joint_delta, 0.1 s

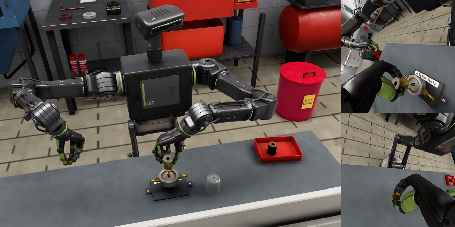R joints 141 76 -126 108 123 -103 -110, 343 -381 172, 31 -16 -94, -73 59 -34, 17, tips 15 30 124, 24 62 125, 6 62 125, -10 43 56, -22 42 51. L joints 88 27 -74 103 107 -67 -51, 409 -38 149, 26 -15 -96, 49 87 -1, 27, tips 15 -25 124, 24 -66 125, 5 -68 125, -10 -43 56, -22 -41 51. Torso joints 371. Base. Camera 1215 -175 967, -79 15 -60, 21 98 -4

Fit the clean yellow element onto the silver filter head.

R500500500501499500500485t501513496i499492498m500495498r500500500l500500501 L478506479509480525491486t502469489i497517495m501516494r500500500l501501500
